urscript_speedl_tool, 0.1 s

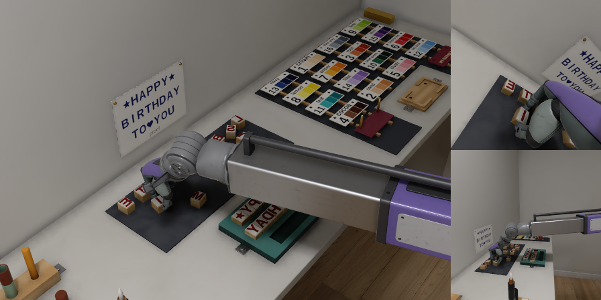R -163 915 937, 0 100 0, -62 0 79, 9, tips 15 26 121, 15 66 123, 6 34 82, -9 30 75, -17 31 65. Base. Camera 1743, -1 64 77, 100 2 0

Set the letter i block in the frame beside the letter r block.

speedl(in_tool([-0.005, -0.006, -0.073, 0.00, 0.00, 0.00]), a=5)
rq_move(255)
set_thumb([0.000, 0.000, 0.000])
set_index([0.000, 0.000, 0.000])
set_middle([-0.004, 0.001, -0.010])
set_ring([0.000, 0.000, 0.000])
set_little([0.000, -0.004, -0.012])
set_base([0.000, 0.000, 0.00])
